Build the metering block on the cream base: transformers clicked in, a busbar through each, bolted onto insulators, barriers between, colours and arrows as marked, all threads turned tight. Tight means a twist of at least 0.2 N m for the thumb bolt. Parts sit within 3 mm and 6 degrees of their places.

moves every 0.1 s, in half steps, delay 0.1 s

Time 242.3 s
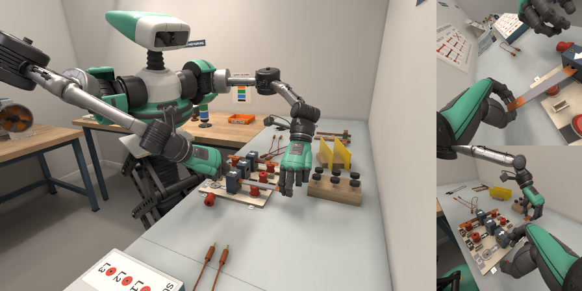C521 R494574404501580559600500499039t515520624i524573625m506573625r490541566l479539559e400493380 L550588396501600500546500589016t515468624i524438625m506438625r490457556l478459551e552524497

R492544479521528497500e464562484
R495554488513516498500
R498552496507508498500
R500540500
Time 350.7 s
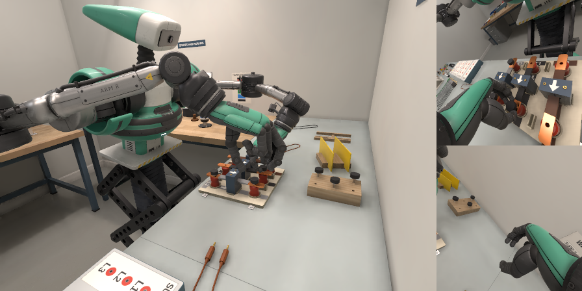C521 R521545355513599500599487491040t515519624i524574625m506574626r490541566l478539560e409519344 L537584425500600500592500538019t515470624i523436625m506436624r490457556l478458551e538528509

R479492524498480520500
R485492516499486513500 Lt501483495m499505499
R491496510
hold
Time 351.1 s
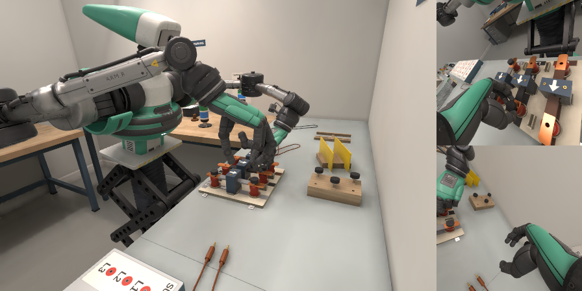C521 R517544359500600500600500504040t515519624i524574625m506574626r490541566l478539560e412516344 L537584425500600500592500538019t515470624i523436625m506436624r490457556l478458551e538527509

hold
R499500499500500500500
hold
R506502505t500504500i499496500m500496500 Lt501490497i500503499m500503499
R522510523500498500500t501505499i499498500m500497499r500500499 Lt500498500i500501500m500501500
R545522543500494500500t500501500m500498500r500499500 Lt500501500i500499500m500499500
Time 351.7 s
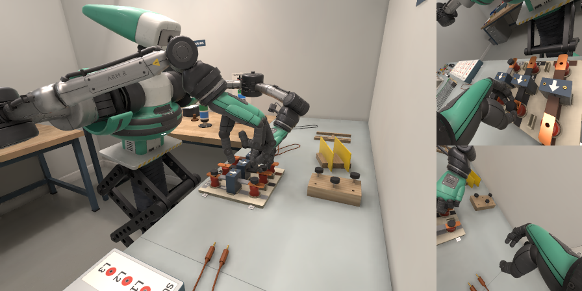C521 R517544360500600500600500504036t515521624i524572625m506572626r490541566l478539560e412516344 L537584425500600500592500538019t515471624i523436625m505437624r490457556l478458551e538527509

R566534564500490500500t500503500i500499500m500498500 Lt500501500i500498500m500498500
R581542578500490500500t501508499i500495499m500495499r500500498l501500498e587496511 Lt500501499i500497500m500497500
R588546584500490500500t500501500i500499500m500499500r500501500l501500500e596496519 Lt500501499i500497500m500497500
R591546587499490499500m500501500e602504527 Lt500501500m500497500
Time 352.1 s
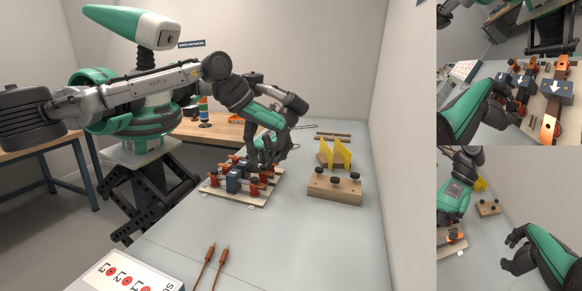C521 R531552374499600500599501510027t515527624i523569625m506568625r490540565l479539559e426516345 L537584425500600500592500538025t515474624i523434625m505434624r490457556l478458551e538527509

R590544589500490497500r500500501l500500501e601510534 Lt500501500
R590548589499490499500e603512544 Lt500501500
R590546589499488499500t500499500e601514553 Lt500501500i500499500m500498500r500501502l500501501
R591544590500488497500e600514563 L501490501i500498501m501498501r500502506l501502505
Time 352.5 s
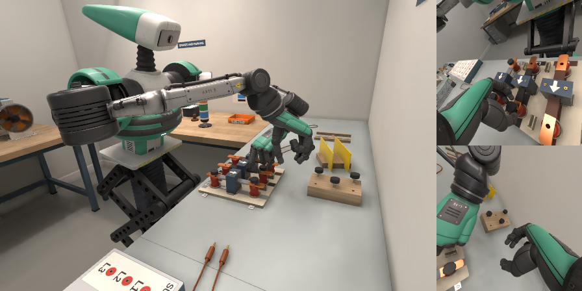C521 R550561391499600500598501518032t515524624i523571625m506570625r490540566l479539560e447517352 L537584425500600501592500538028t515475624i523432625m505432624r490457556l478458551e538527509

R590544589500490497500e593518570 L502470504500498500500t500501501r500502504l501502504
R590544586500490497500e589522580 L503454511500492500500r500502507l501502506
R585542582500490497500e583524588 L510452528500480500500i500499500
R576538574500490497500e571524588 L520458547500464500500r500501505l500500504
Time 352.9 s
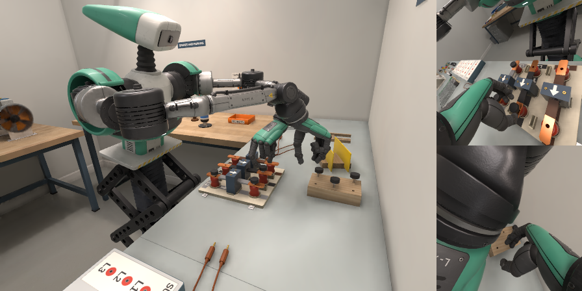C521 R568570409499600500597501526032t515524624i523571625m506570625r490540566l479539560e467521366 L537578427500600501591500542031t515476624i523430626m506430625r490460562l479461556e538525511

R560528559500492497500e549520574 L528466568500446500500l500500502
R538518539 L533470580500436500500
R518506516 L536472586500432500500
R504502504 L536472586500432500500
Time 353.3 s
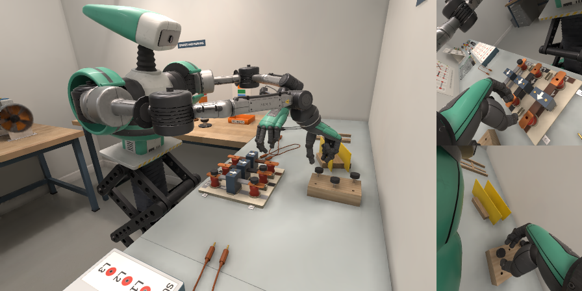C521 R579576420499600500595501530032t515524624i523571625m506570625r490540566l479539560e478525381 L544571441500600501569500573032t515476625i523430625m506430625r490460566l478461559e536521530

L536472586500430500500e451484612
L536472586500430500500
L536470586500432500500
L536472586500432500500
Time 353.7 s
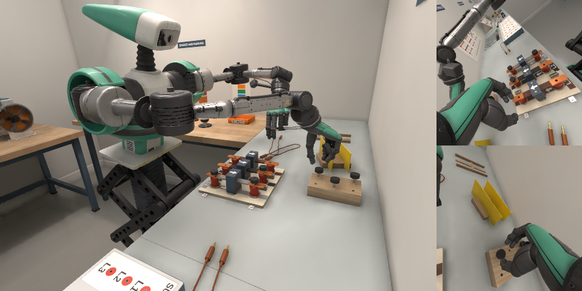C521 R580576420500600500596500530032t515524624i523571625m506570625r490540566l479539560e478525382 L551565458500600500526500597032t515476625i523430625m506430625r490460566l478461559e527519554

L537472584500432500500
L536472583500432500500
L536470583500432500500
L536470583501432499500
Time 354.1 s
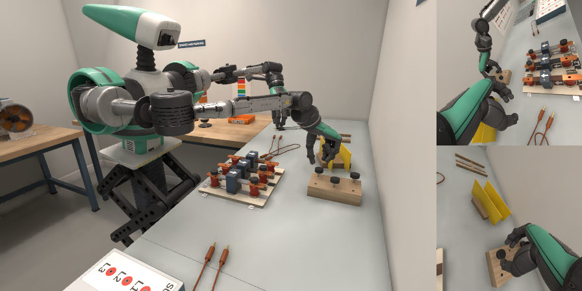C521 R580576420500600500596500530032t515524624i523571625m506570625r490540566l479539560e478525382 L559560476500600500478500597032t515476625i523430625m506430625r490460566l478461559e514520569

L533474580503436500500
L529476569500444500500
L523482553500456500500
L515488535500472500500
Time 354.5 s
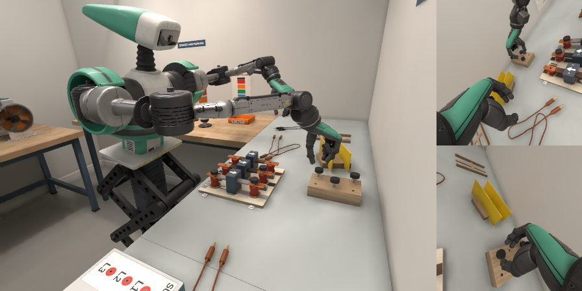C521 R580576420500600500596500530032t515524624i523571625m506570625r490540566l479539560e478525382 L565554491500600499439501579032t515476625i523430625m506430625r490460566l478461559e504521577

L507494517501486501500
hold
hold
hold
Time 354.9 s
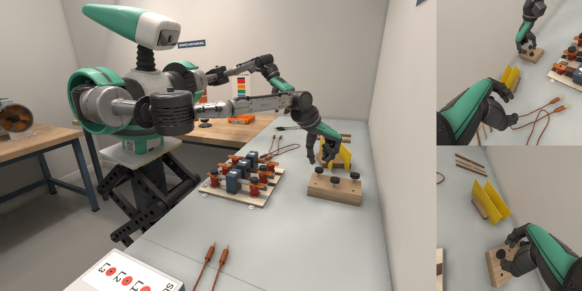C521 R580576420500600500596500530032t515524624i523571625m506570625r490540566l479539560e478525382 L566553494500600500432500573032t515476625i523430625m506430625r490460566l478461559e501522579

hold
R500498497
hold
hold
hold
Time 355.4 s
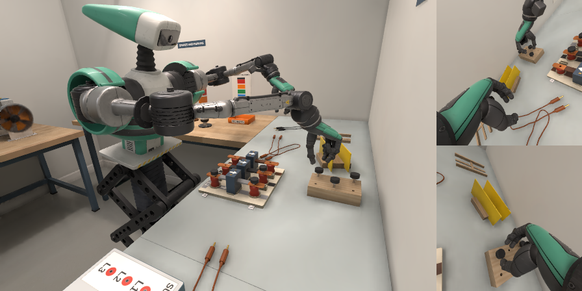C521 R580576419500600500596500530032t515524624i523571625m506570625r490540566l479539560e478525382 L566554494500600500432500573032t515476625i523430625m506430625r490460566l478461559e501522579

R500518500
R501536501
R500544503
R500538503
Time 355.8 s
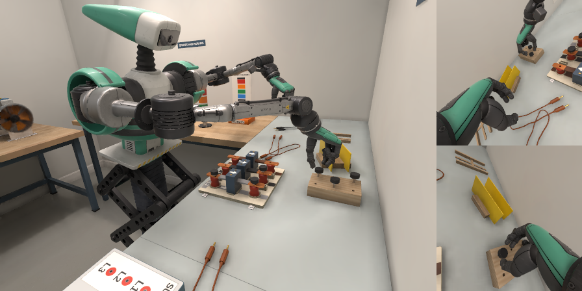C521 R580581419500600500596500530032t515524624i523571625m506570625r490540566l479539560e478527382 L566554494500600500432500573032t515476625i523430625m506430625r490460566l478461559e501522579

R500524500
hold
hold
hold
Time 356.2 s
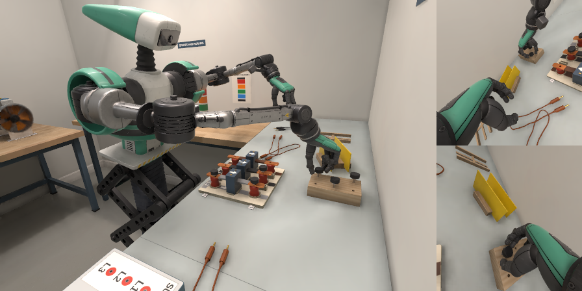C521 R580585420500600500596500530032t515524624i523571625m506570625r490540566l479539560e478530383 L566553494500600500432500573032t515476625i523430625m506430625r490460566l478461559e502522579

Rt500505500i500495500m500494500
Rt500510500i500490500m500490500
Rt500504499i500498499m500498499
Rt500500501i500499500m500499500
Rt500503499i500498499m500497499
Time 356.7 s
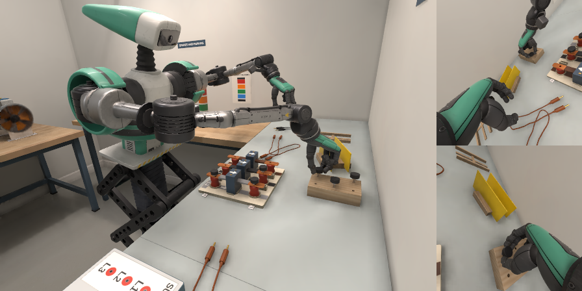C521 R580585420500600500596500530022t515528624i523565625m506565625r490540566l479539560e478530383 L566554494500600500432500573032t515476625i523430625m506430625r490460566l478461559e502522579

Rt501510498i500493499m500493499r500500498l500500498
Rt501516495i499491498m500491497r500500497
Rt501517495i499491498m499491497l501500497
R500486500r500500497
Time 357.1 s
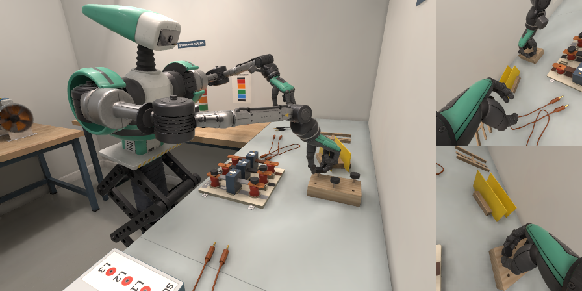C521 R580585420500600500596500530018t515530624i524563625m507563625r490540564l479539558e478530383 L566554494500600500432500573032t515476625i523430625m506430625r490460566l478461559e501522579

R500464500r500500497l501501498
R497442500t502516495l500500498
R494430500500498500500r500500497l500500498e500464492
R478434507499492501500
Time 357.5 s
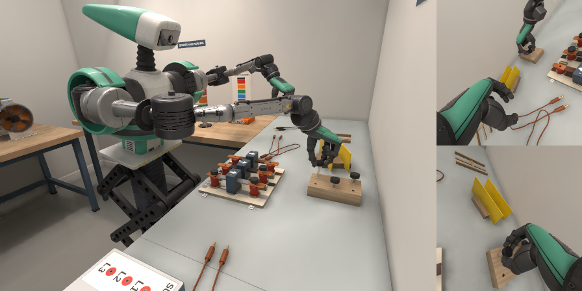C521 R580577420500600500596500530018t515530624i524562625m506563625r490540561l479540555e478527382 L566554494500600500432500573032t515476625i523430625m506430625r490460566l478461559e502522579

R451450515499484501500r500501497l500501498
R422470521501476501500
R398480527501470501500e449492431
R384486530501466501500t501516495r500501498l500501498e445494432
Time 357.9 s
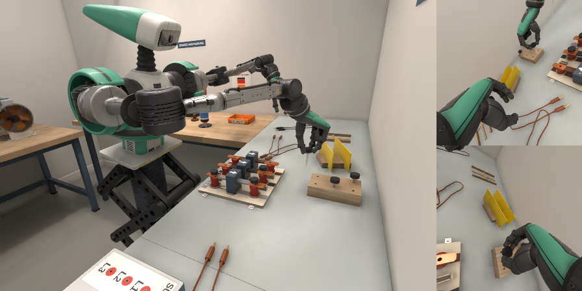C521 R569568423500600500591500541018t515530624i524563625m506563625r490541558l479541553e474522375 L567554494500600500432500573032t515476625i523430625m506430625r490460566l478461559e502522579

R379488534501464501500e444496439
R379488534500462503500
R377488535500462503500r499501499
R379488534500462503500
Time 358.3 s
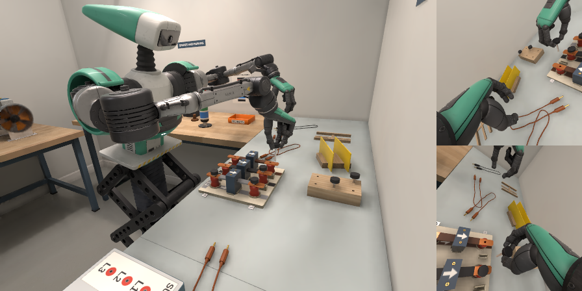C521 R544565430501600499578500563018t515530624i524563625m506563625r490542556l478541551e463521362 L566553494500600500432500573032t515476625i523430625m506430625r490460566l478461559e502522579

R379486534503462503500e453500466
R381488533503462503500e454498470
R381488533501464501500
R395500530500468503500
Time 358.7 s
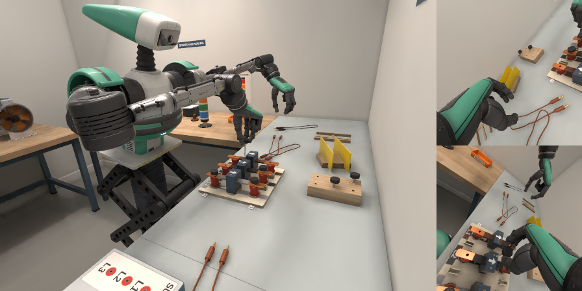C521 R520562436501600500559500581018t515530624i524563625m506563625r490542556l478542551e452521355 L566553494500600500432500573032t515476625i523430625m506430625r490460566l478461559e501522579

R422520521500476503500
R453534514500484503500
R478542507
R492534503
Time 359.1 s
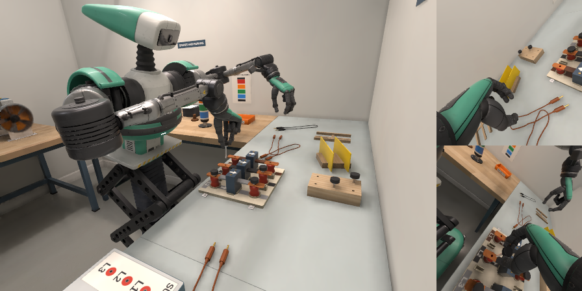C521 R506566441500600499547500589018t515530624i524563625m506563625r490542556l478542551e447524352 L566554494500600500432500573032t515476625i523430625m506430625r490460566l478461559e501522579

R496518502
hold
hold
hold
R501508501505500497500
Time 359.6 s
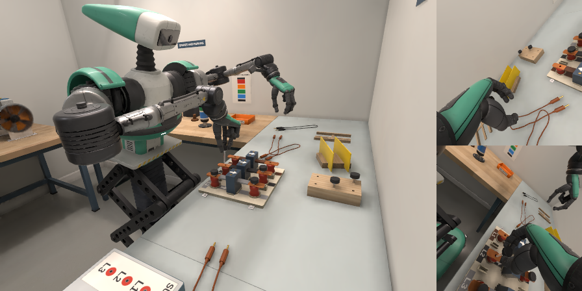C521 R505570441500600500546500589018t515530624i524563625m506563625r490542556l478542551e447526351 L566553494500600500432500573032t515476625i523430625m506430625r490460566l478461559e501522579

R501518501508500494500
R500522500505500494500
R499516499503500497500
R499510501
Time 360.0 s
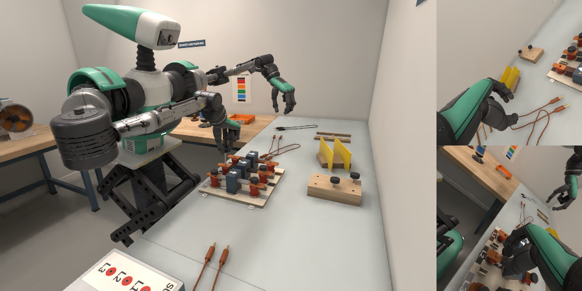C521 R506573441503600503546496588018t515530624i524563625m506563625r490542556l478542551e445528351 L566554494500600500432500573032t515476625i523430625m506430625r490460566l478461559e501522579

R499504501
hold
hold
R499510499i498491497m500492496r500501500e500498500
R499524499e499502499
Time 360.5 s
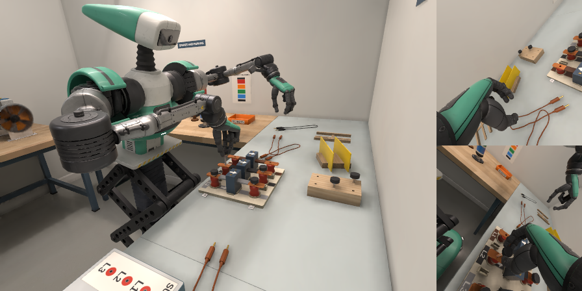C521 R506574441503600504546495588018t515530624i524563625m506563625r490542556l478542551e444529351 L566554494500600500432500573032t515476625i523430625m506430625r490460566l478461559e501522579

R500534500
R500536500
R500530500
R500522500500506500500
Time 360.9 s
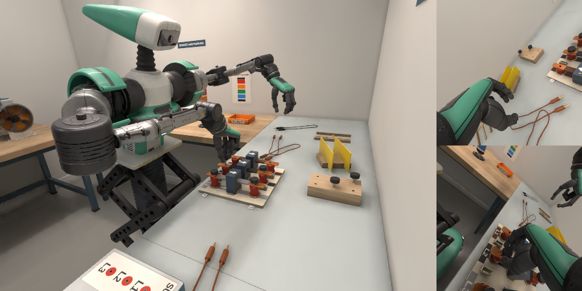C521 R506580441503600504546495588018t515530624i523562625m506562625r490543556l478542551e444531351 L566554494500600500432500573032t515476625i523430625m506430625r490460566l478461559e502522579

R500512500497536500500e494510497
R499504501497568500500e497514500
R499500501497590500500
R501500501499600501500
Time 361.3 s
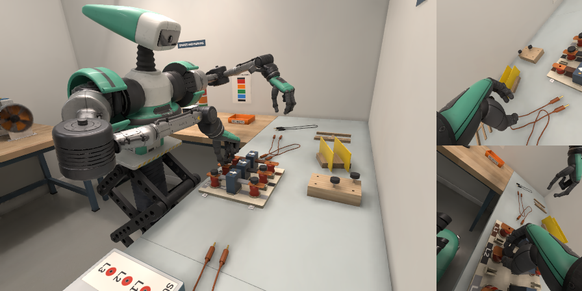C521 R505583441503600502565497576018t514530624i523562625m506563625r490543556l478542551e444533351 L566554494500600500432500573032t515476625i523430625m506430625r490460566l478461559e502522579

R501500501499608501500
R501500501500616503500e578530557
R501498501500622503500
R501498501499626501500e600524592
